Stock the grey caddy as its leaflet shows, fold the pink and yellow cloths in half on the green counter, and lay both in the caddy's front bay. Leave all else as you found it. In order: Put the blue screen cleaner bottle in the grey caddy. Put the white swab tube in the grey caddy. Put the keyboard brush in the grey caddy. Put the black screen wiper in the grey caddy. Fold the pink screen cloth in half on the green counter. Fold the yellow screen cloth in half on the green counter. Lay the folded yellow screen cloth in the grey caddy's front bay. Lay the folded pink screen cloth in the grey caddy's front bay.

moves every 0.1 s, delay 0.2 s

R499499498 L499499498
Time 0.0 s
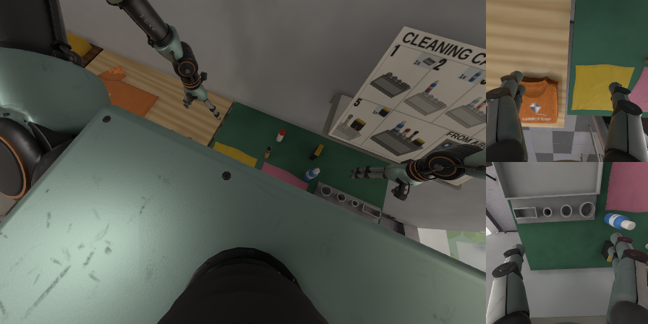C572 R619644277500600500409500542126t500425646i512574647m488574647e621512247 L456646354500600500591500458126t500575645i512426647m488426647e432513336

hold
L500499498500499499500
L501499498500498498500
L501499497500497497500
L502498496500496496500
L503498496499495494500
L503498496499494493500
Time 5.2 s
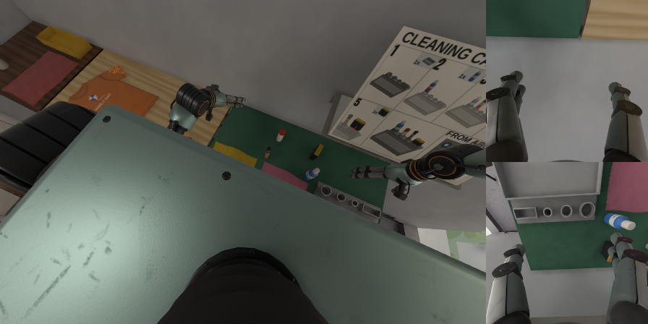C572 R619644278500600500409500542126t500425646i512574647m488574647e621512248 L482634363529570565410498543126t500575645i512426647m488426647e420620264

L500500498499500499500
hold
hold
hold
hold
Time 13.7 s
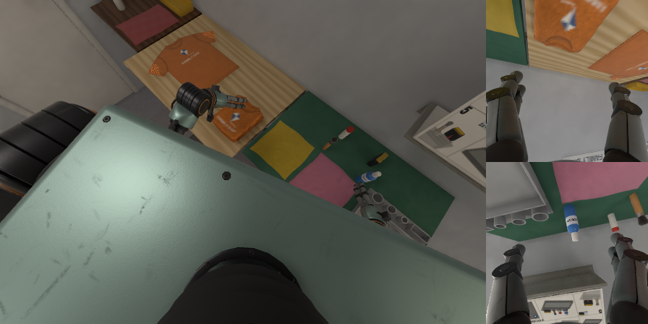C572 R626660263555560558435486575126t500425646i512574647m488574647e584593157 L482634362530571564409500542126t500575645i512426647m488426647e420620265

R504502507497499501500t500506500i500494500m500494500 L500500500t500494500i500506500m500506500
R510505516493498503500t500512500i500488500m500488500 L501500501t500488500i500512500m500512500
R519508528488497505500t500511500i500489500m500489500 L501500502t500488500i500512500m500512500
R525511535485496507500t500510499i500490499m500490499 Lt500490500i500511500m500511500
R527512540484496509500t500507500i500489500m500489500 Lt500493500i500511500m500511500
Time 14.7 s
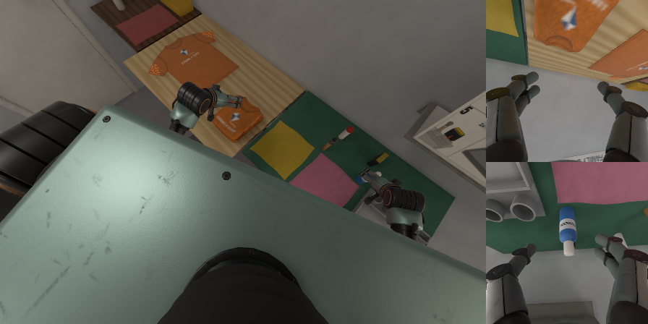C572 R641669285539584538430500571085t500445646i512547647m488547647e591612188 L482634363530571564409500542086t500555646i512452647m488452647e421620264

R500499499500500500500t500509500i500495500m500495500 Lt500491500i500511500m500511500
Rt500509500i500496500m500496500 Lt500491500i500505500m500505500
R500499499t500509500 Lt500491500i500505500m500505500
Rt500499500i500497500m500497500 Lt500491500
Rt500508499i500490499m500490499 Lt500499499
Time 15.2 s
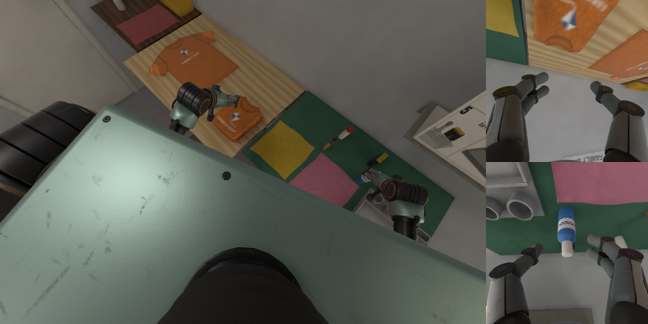C572 R641669286538585537429500571064t500457646i512538647m488538647e591612190 L483634363530571564409500542061t500543646i512464647m488464647e421620265

Rt500503500i500498500m500498500 Lt500490498i500510498m500510498
Rt500512498i500493499m500493499 Lt500498499i500502499m500502499
R501504501t500501500i500504500m500504500 Lt500489499i500507499m500507499
R505512505t500499500i500504500m500504500 Lt500499501i500497501m500497501
R509520510 Li500496501m500496501
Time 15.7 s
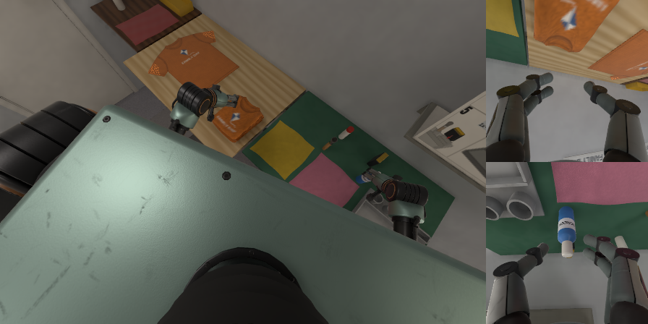C572 R642670286538585537429500571049t500466645i512532646m488532646e591613191 L483634363530571564409500542046t500534645i512471646m488471646e421620265

R511525512
R511524510t500505500i500495500m500495500
R509519508t500505500i500495500m500495500 Lt500501500
R505511505t500505500i500495500m500495500
R501504501t500505500i500495500m500495500
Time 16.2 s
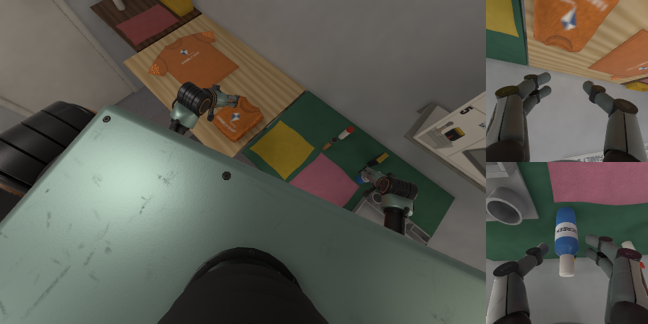C572 R646680291538585537429500571053t500464645i512534647m488534647e588616199 L483634363530571564409500542049t500533646i512467647m488467647e421620265

Rt500505500i500495500m500495500
R499499499t500505500i500495500m500495500
Rt500505500i500495500m500495500
Rt500505500i500495500m500495500
Rt500502500i500495500m500495500
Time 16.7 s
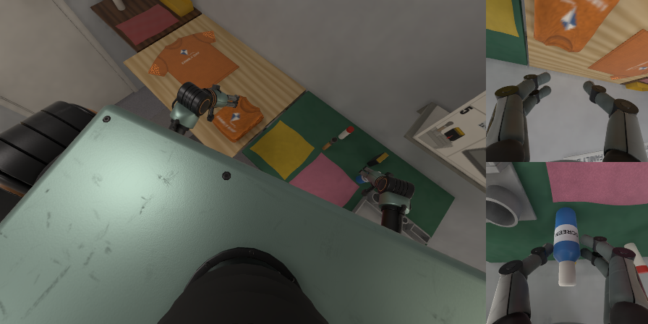C572 R647682292538585537429500571037t500472645i512527646m488527647e588617202 L483634363530571564409500542050t500534646i512467647m488467647e421620265

Rt500501500i500499500m500499500
Rt500506498i500497499m500497499
R499494499t500512497i500494498m500494498
R500486499t500515495i500491497m500490497
R502476496i500490497
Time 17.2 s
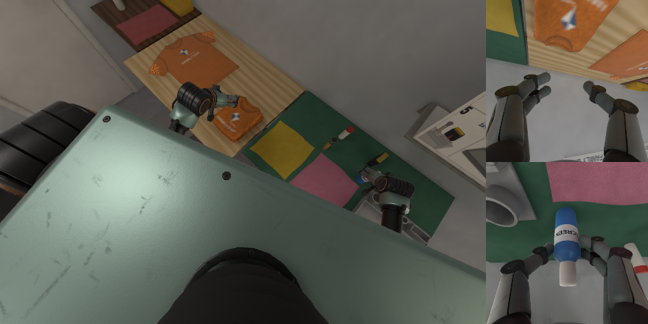C572 R647682292538585537429500571034t500474645i512525647m488525647e588617202 L483634363530571564409500542050t500534646i512467647m488467647e421620265

R504470491500502501500i500489497m500489497
R508469481500506501500t500513496
R513471469499509501500
R517478461499512501500
R517489458499513502500
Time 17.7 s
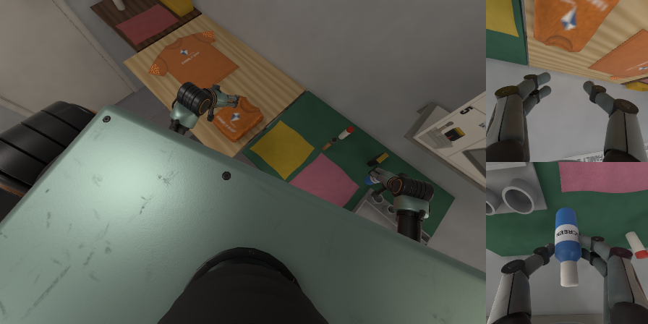C572 R651669285539585534435500576032t500475645i512524646m488525647e596610192 L483634363530571564409500542050t500534646i512467647m488467647e421620265

R514500463499512501500
R510505472499509501500
R505506484500506500500
R501503493500503500500
hold
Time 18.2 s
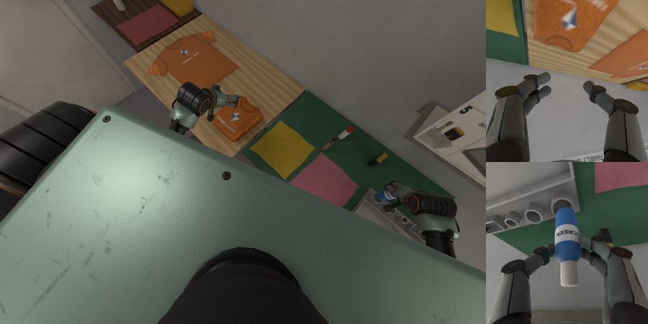C572 R658668269543587526449500586032t500475645i512524646m488525647e604600182 L482634363530571564409500542050t500534646i512467647m488467647e421620265

R499498499
hold
R499500499
R498502498502500499500 L499499499
R498505498503500498500
R499506498
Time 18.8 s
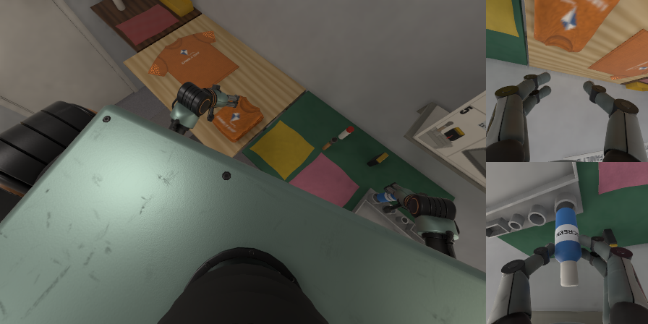C572 R658669268543587525450500587032t500475645i512524646m488525647e603600181 L482634363530571564409500542050t500534646i512467647m488467647e421620265

R499508498501500499500
R499509499
R498511499
R499513500
R499515500
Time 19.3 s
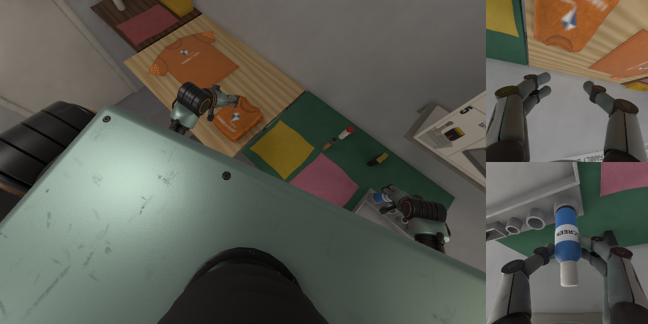C572 R658674268545585528450498587032t500475645i512524646m488525647e600603182 L483634363530571564409500542050t500534646i512467647m488467647e421620265

R499514499
R499509499
R499504499
R499500499
hold
